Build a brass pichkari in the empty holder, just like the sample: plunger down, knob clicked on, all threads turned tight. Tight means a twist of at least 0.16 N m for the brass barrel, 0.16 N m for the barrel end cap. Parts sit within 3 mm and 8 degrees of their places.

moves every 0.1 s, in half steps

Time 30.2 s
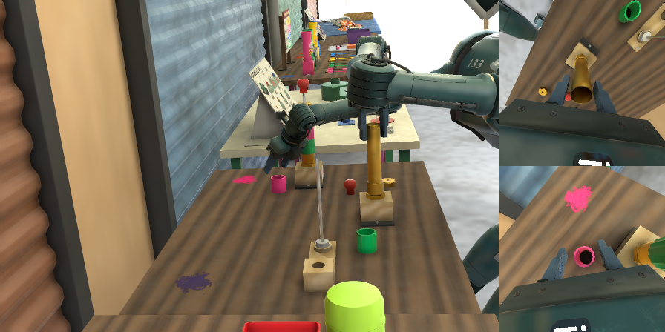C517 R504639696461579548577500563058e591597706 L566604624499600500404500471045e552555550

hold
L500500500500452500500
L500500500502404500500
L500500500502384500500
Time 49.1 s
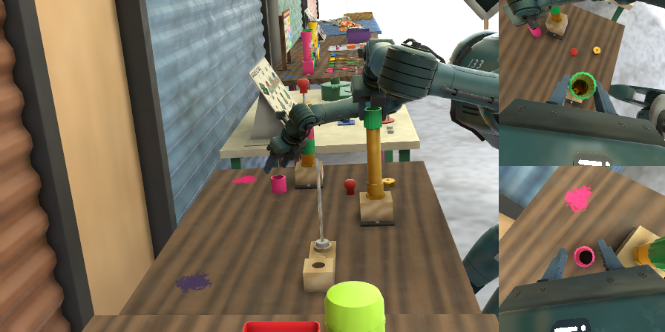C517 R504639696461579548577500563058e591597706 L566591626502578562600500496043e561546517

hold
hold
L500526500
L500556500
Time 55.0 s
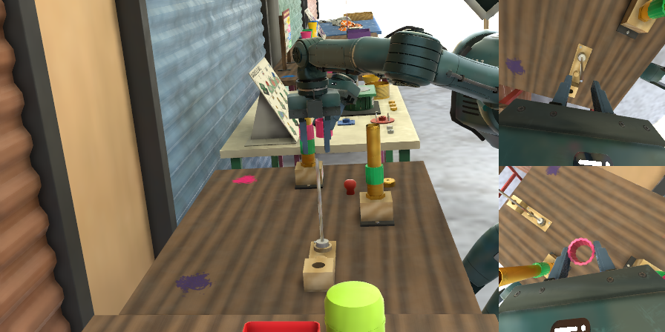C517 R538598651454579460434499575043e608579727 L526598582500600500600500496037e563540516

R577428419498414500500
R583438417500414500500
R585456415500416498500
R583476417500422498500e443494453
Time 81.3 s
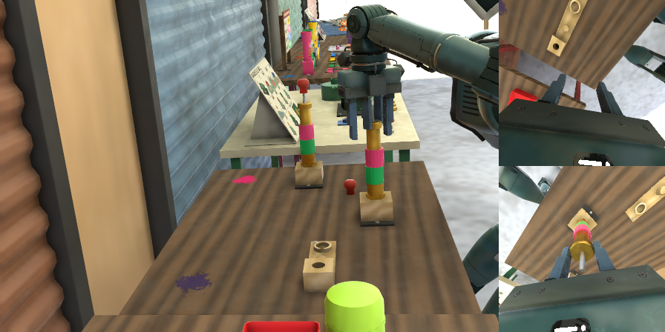C517 R565595624500600499424500435042e585541696 L549581544500600500599500517058e591546484

R500502502502620500500
R502502502502618500500
R502502502502618500500e514468493
R502502502502618500500
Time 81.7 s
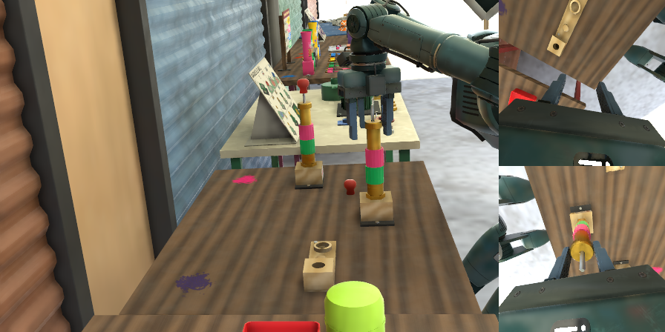C517 R565595624500600500401500517042e588534695 L549581544500600500599500517058e591546484

R502502502502618500500
R500504502502618500500e515466487
R500504502502620500500
R500504502502620500500
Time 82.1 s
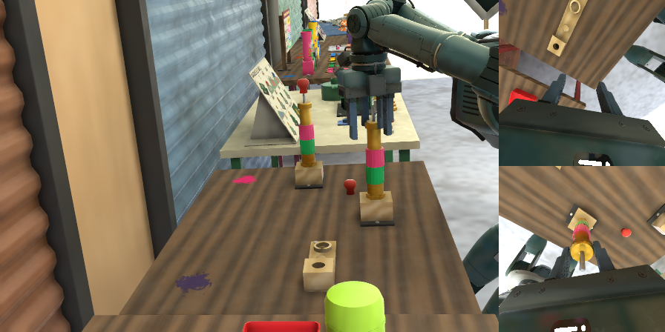C517 R565595624500600499450501587042e591527693 L549581544500600500599500517058e591546484

R500504502502620500500
R502504502504618500500e523460477
R502504502504618500500
R502504502504618500500
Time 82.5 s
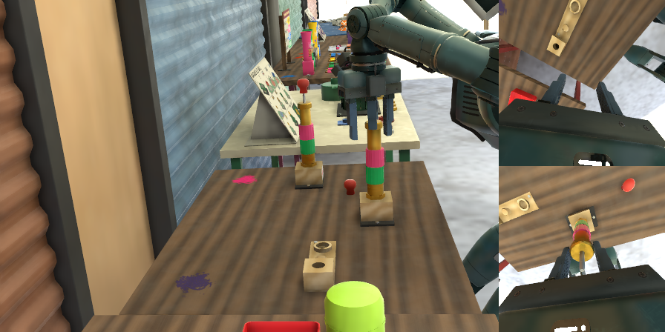C517 R565595624500600498535502594042e596520690 L549581544500600500599500517058e591546484

R502504504504618500500
R502504504506620500500
R502504502506618498500e527458456
R502504502504612498511
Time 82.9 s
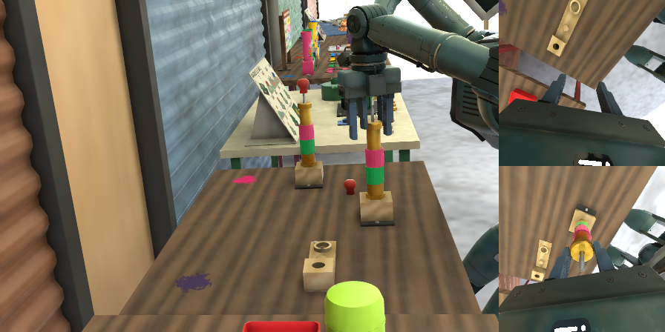C517 R565595624499600499594501533043e602512683 L549581544500600500599500517058e591546484

R502504502502570498500
R502502502502526498500
R500500500
hold
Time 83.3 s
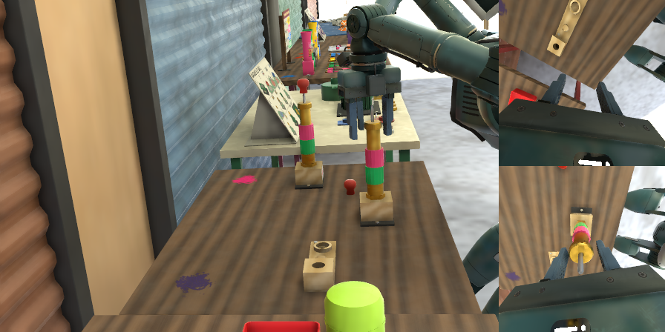C517 R565596624500600500599500512053e604509680 L549581544500600500599500517058e591546484

hold
hold
R500500500500450500500
R500500500498402500500
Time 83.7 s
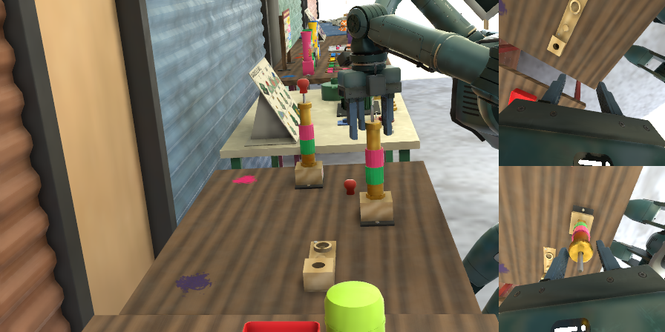C517 R565596624500600500593500536053e603510681 L549581544500600500599500517058e591546484

R500500500498384498500
R500500500500382500500
R500500500500382500500e475534526
R500500500500382498500
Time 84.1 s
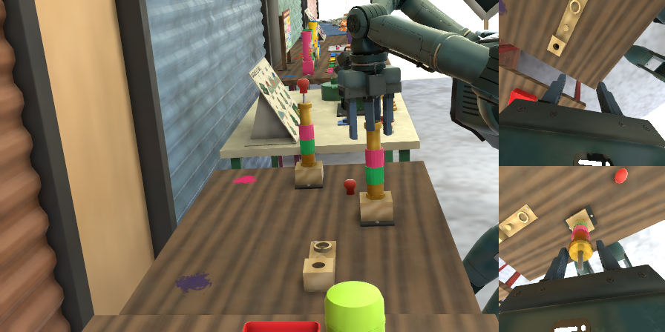C517 R565596624500600500532500595053e597518688 L549581544500600500599500517058e591546484

R500500500498382498500
R500500500498382500500
R500500500500382500500e483532515
R500500498500382500500
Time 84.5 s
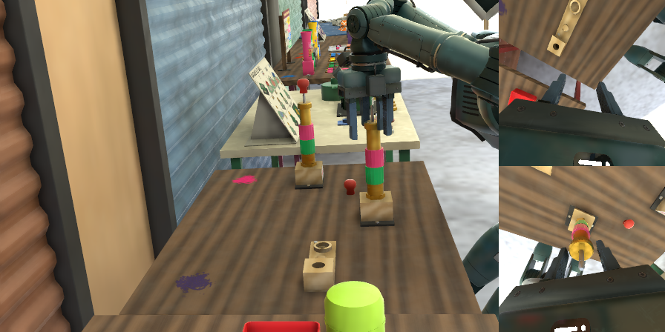C517 R565596624500600500447500585053e592526693 L549581544500600500599500517058e591546484

R500500498500382498500
R500500500500382498500e483532509
R498500500498382498500
R500500500498382500500
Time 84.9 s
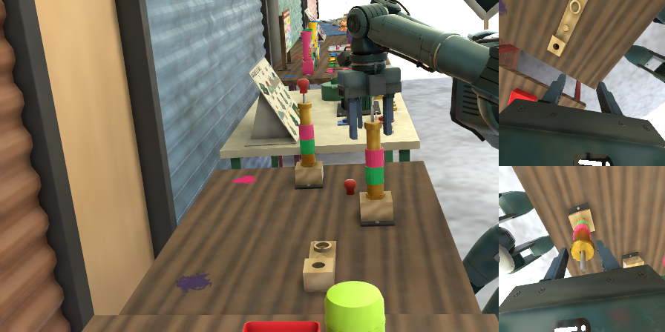C517 R565596624500600500401500514053e588534695 L549581544500600500599500517058e591546484

R500500500500382500500e488528507
R500500500500380500500
R500500498500380498500
R500500500500380498500e490522503
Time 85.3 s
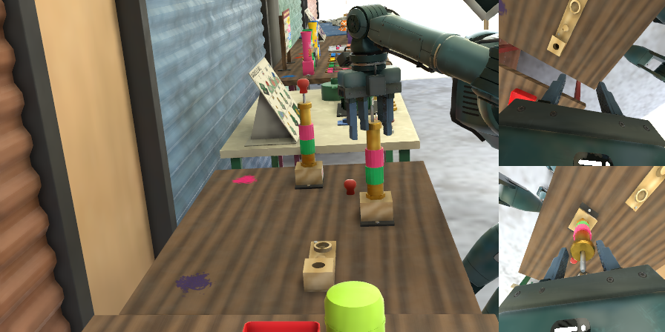C517 R565596624500600500426500432053e585541696 L549581544500600500599500517058e591546484

R500500500500382500500
R500500500500382500500
R500500500500382498500
R500500500500390500479
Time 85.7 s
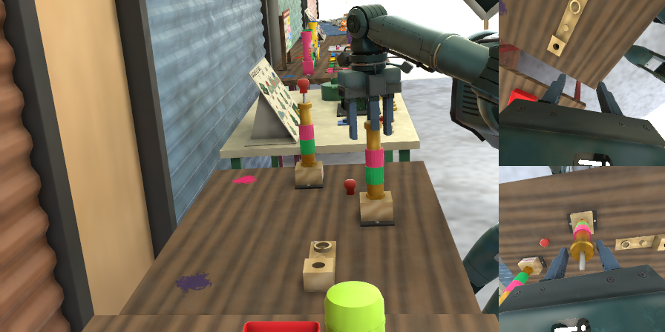C517 R565596624500600500504500400053e583546697 L549581544500600500599500517058e591546484

R500500498500430500500e496510500
R500500500500474500500
hold
R500500500500500500500
hold
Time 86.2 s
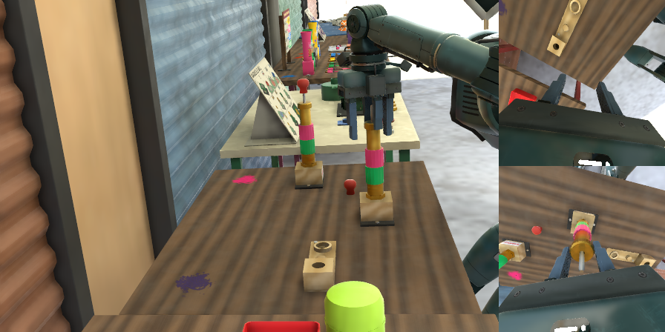C517 R565596624500600500525500403042e583547697 L549581544500600500599500517058e591546484

R500500500500508500500
R500500500500548500500
R500500500500594500500
R500500500500616500500e510474499
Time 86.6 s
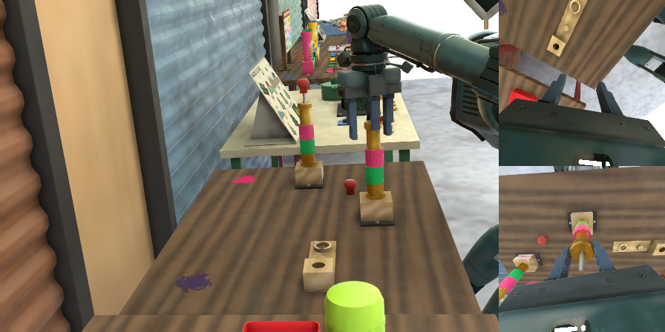C517 R565596624500600500490500400042e583546697 L549581544500600500599500517058e591546484

R500500500500618500500
R500500502502618500500
R500500502502618500500e512470495
R500502502502620502500
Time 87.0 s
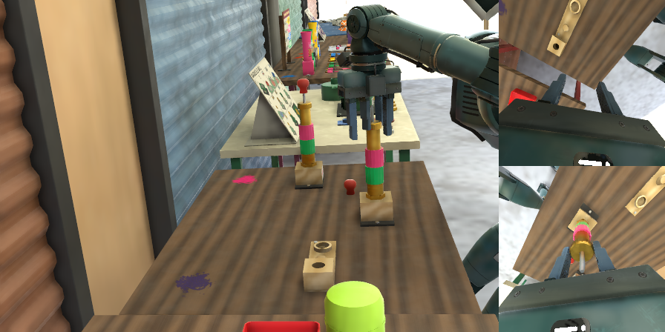C517 R565596624500600499417500444042e586540696 L549581544500600500599500517058e591546484

R502502502502620500500
R502502502502618500500e513466491
R502502502502618500500
R502502502502618500500
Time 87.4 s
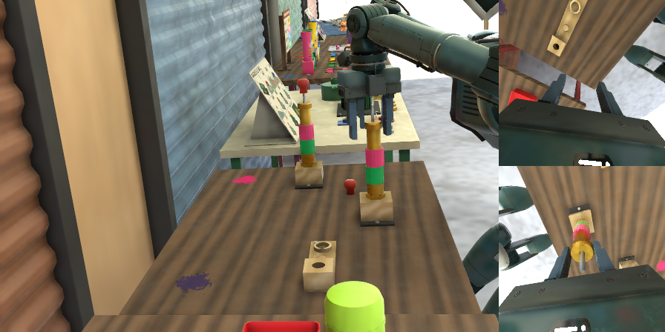C517 R565596624500600499404500528042e589533695 L549581544500600500599500517058e591546484

R500502502502620500500
R500502502502620500500e517464485
R500502502502618500500
R500502502502618500500
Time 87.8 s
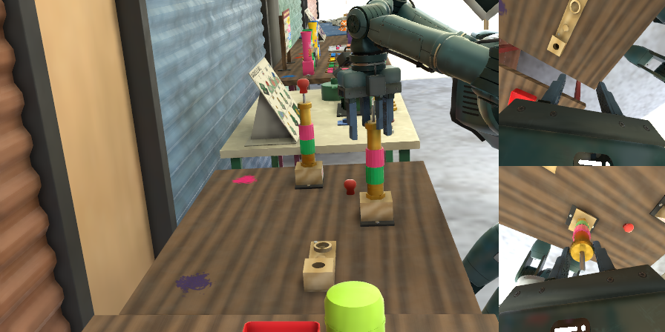C517 R565596624500600499460501592042e592526693 L549581544500600500599500517058e591546484

R502502502502618500500
R502504502504618500500e523458475
R502504502504620500500
R500504502504618500500
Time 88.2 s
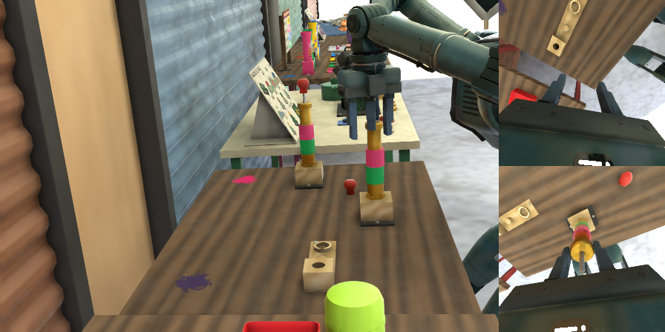C517 R565596624499600498546502589042e597518689 L549581544500600500599500517058e591546484

R502504504504618498500
R502504504504618498500
R502504502504610498511
R502504502504570498500
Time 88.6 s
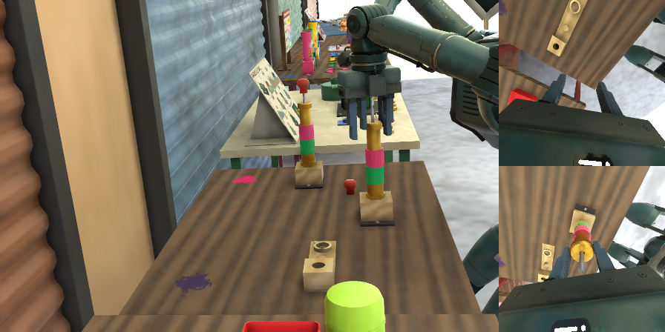C517 R565596624499600499597501524042e602511683 L549581544500600500599500517058e591546484

R502504502504526498500
hold
hold
hold
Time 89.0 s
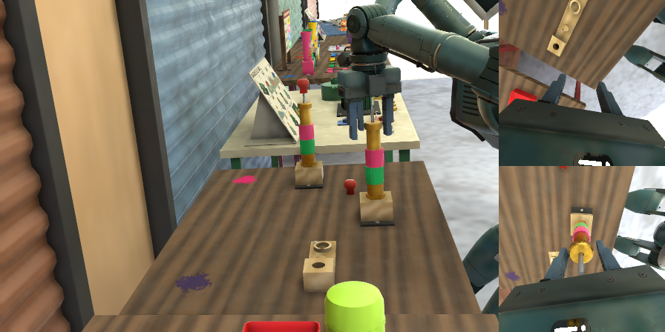C517 R565596624500600500599500512053e603510681 L549581544500600500599500517058e591546484

R500498500500452500500e491510513
R500498498498402498500
R500500498498382498500
R500502500498380500500
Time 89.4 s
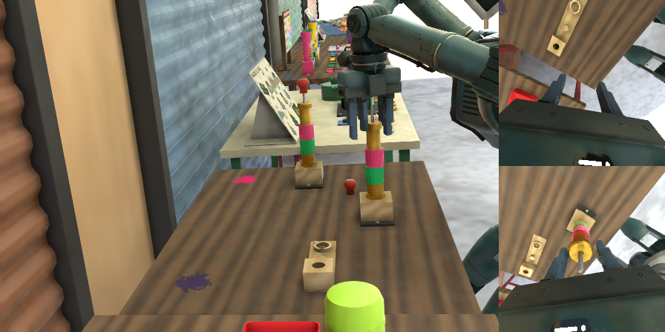C517 R565596624500600500577500564053e599515686 L549581544500600500599500517058e591546484

R500500500500382500500e477534525
R500500500500382500500
R500500500500382498500
R500500500500382498500
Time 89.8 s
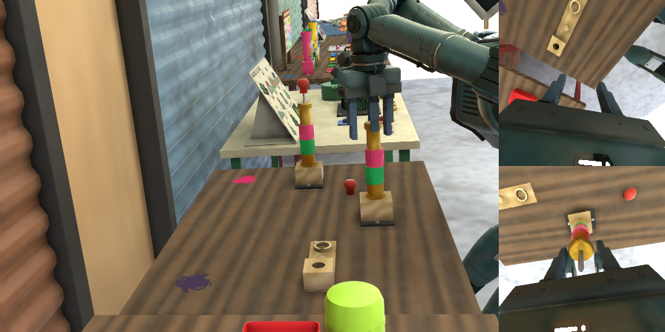C517 R565596624500600500500500600053e593523691 L549581544500600500599500517058e591546484

R500500500498382500500e483532515
R500500500498380500500
R500500500500380498500
R500500498500382498500
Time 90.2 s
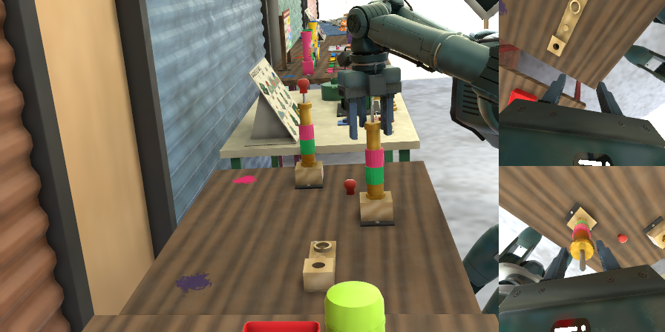C517 R565596624500600500422500563053e589531694 L549581544500600500599500517058e591546484

R500500498500382500500e487530509
R500500500498382500500
R500500500500382498500
R498500500500382498500e488526503
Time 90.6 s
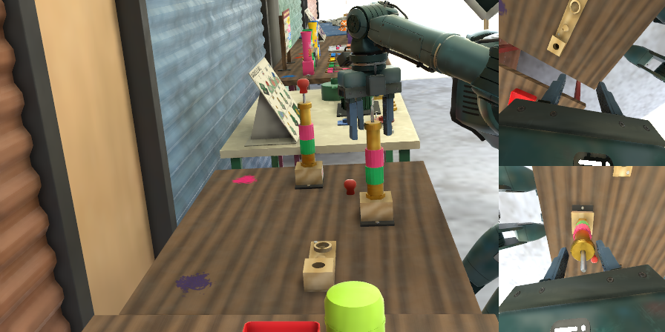C517 R565596624500600500402500481053e586538696 L549581544500600500599500517058e591546484

R500500500500380500500
R500500500500382500500
R500500500500382498500e490524501
R500500498500382498500
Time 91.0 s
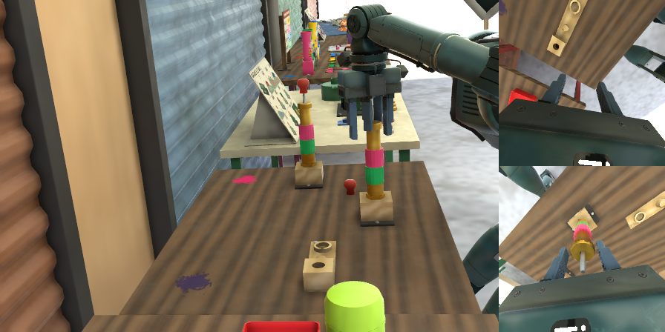C517 R565596624500600500452500412053e584543696 L549581544500600500599500517058e591546484

R500500498500382500500
R500500500500388500479
R500500500500430500500
R500500500500474500500
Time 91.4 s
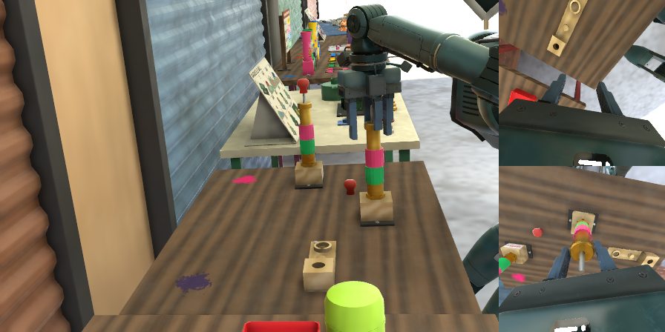C517 R565596624500600500523500403042e582548697 L549581544500600500599500517058e591546484

hold
hold
hold
R500500500500546500500e506482500
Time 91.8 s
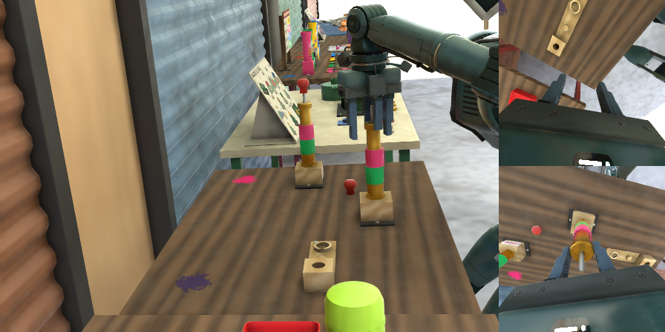C517 R565596624500600500522500402042e582548697 L549581544500600500599500517058e591546484

R500500500500592500500
R500500500500610500500
R500500500500610500500
R500502500500610500500e510474499
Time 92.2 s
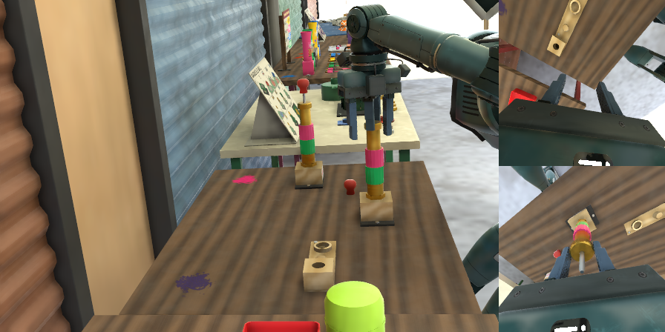C517 R565596624500600500445500416042e584544696 L549581544500600500599500517058e591546484

R500502502500612500500
R500502502500612500500
R500502502502610500500
R502502502502610500500e514468493
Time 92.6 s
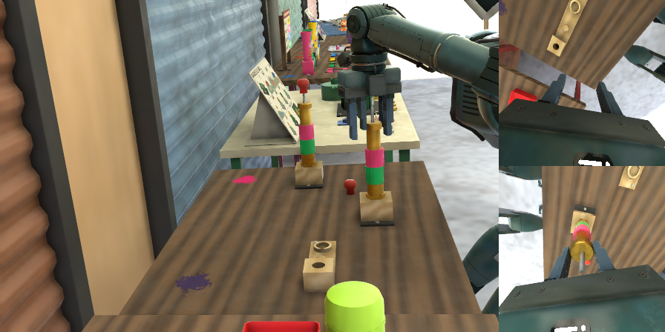C517 R565596624500600499401500483042e586539696 L549581544500600500599500517058e591546484

R502502502502610500500
R502502502502610500500
R500502502502612500500
R502502502502612500500e515466487
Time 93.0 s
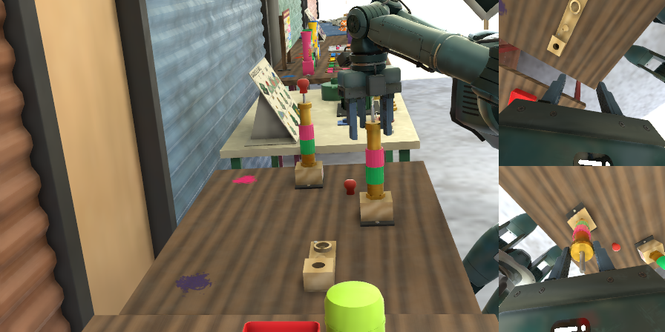C517 R565596624500600499421500561042e589532695 L549581544500600500599500517058e591546484

R502502502502610500500
R500502502502610500500
R500504502502610500500
R500504502504610500500e517464479
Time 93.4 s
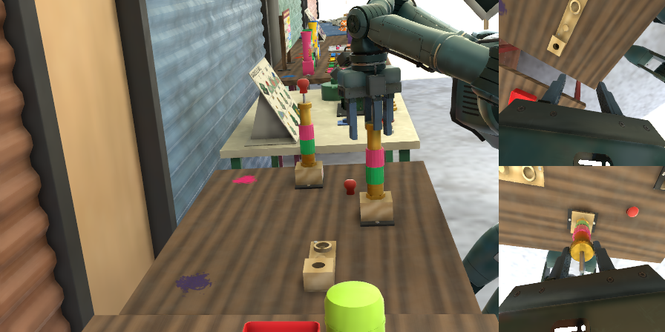C517 R565596624500600499490501599042e593526693 L549581544500600500599500517058e591546484

R502504502504610500500
R502504502504612500500
R502504502504610500500
R502504504504610498500e524462466
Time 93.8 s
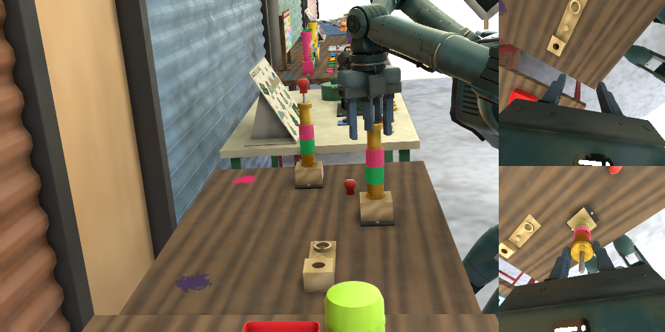C517 R565596624499600498566502575042e597518689 L549581544500600500599500517058e591546484

R502504504504602498500
R502504502504564498500
R502504502504524498500
hold
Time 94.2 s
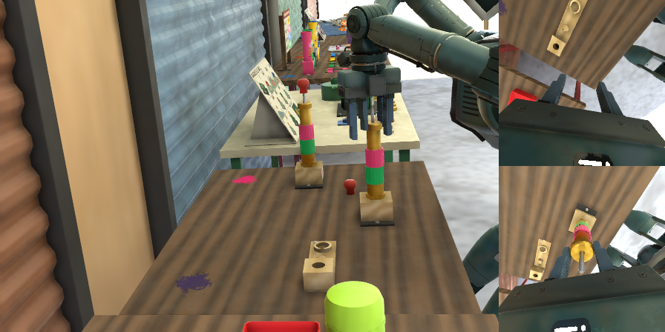C517 R565596624499600499590502544042e601513684 L549581544500600500599500517058e591546484

hold
hold
R504504502504536498500
R504504502504568498500
R504504502502552498500
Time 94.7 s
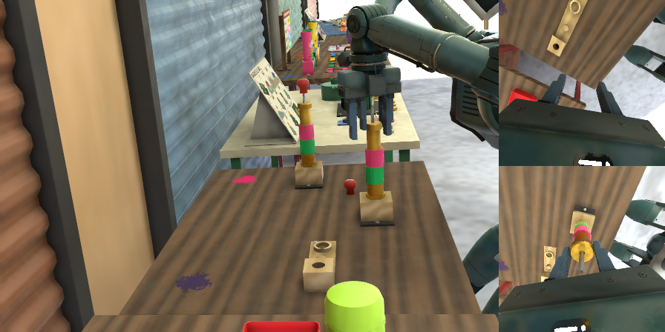C517 R565596624499600500598501521042e602511682 L549581544500600500599500517058e591546484

hold
hold
R502504502502504498500
hold
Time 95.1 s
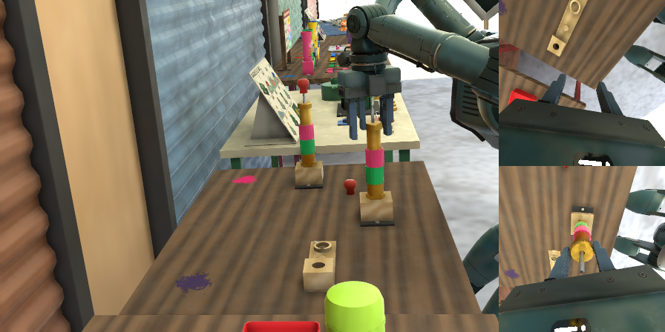C517 R565596624499600500599501514042e603510681 L549581544500600500599500517058e591546484

hold
R502504502500504498515
hold
hold
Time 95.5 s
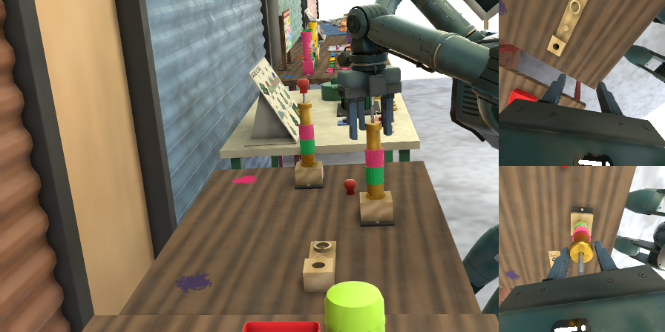C517 R565596624500600500599500513051e603510681 L549581544500600500599500517058e591546484

hold
R500498498
hold
hold
hold
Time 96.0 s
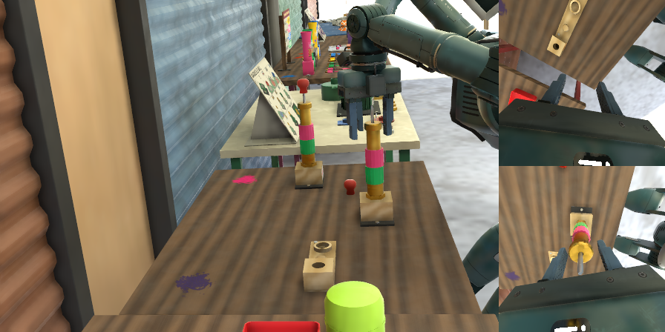C517 R565596624500600500599500512057e603510681 L549581544500600500599500517058e591546484

R500500500500474500500
R500500500500454500475
R500500500500464500500
hold
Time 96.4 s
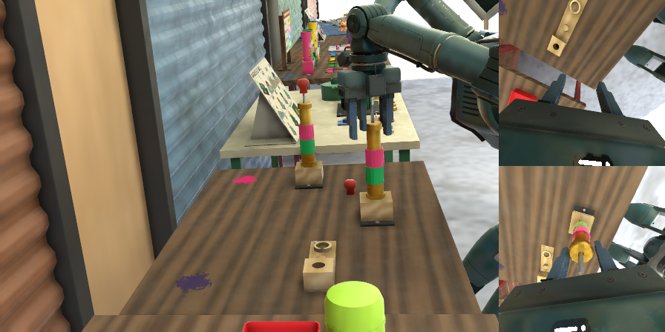C517 R565596624500600500594500534043e601512683 L549581544500600500599500517058e591546484

hold
R500500500500506500500
R500500500500532500500
R500500500500560500500
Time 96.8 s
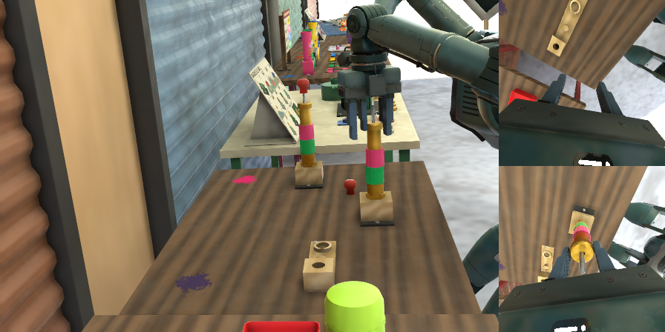C517 R565596624500600500596500527042e602511682 L549581544500600500599500517058e591546484

R500500500502576500500
R502502502502574498500
R502502502500550498500
hold
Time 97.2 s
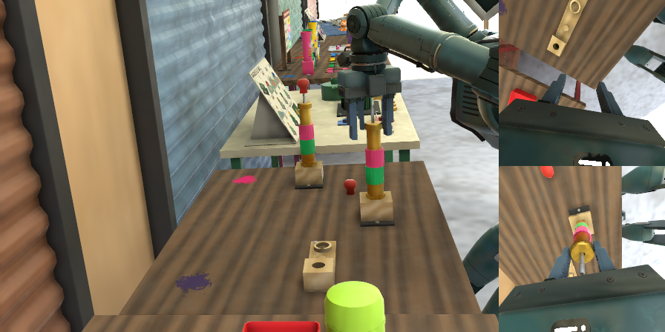C517 R565596624499600500598501482042e605508678 L549581544500600500599500517058e591546484

hold
hold
R500500500502502500511
hold
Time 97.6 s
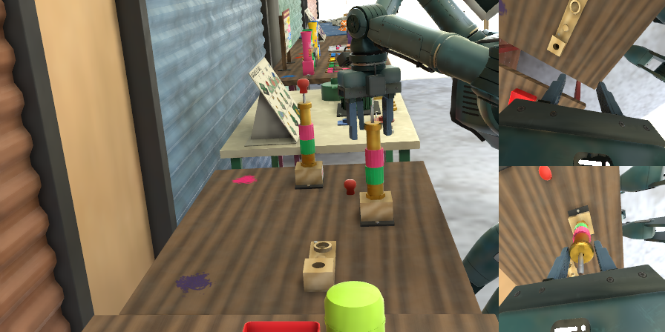C517 R565596624500600500598500479049e605507678 L549581544500600500599500517058e591546484

hold
hold
R500500500498474500500
R500500500498426498500
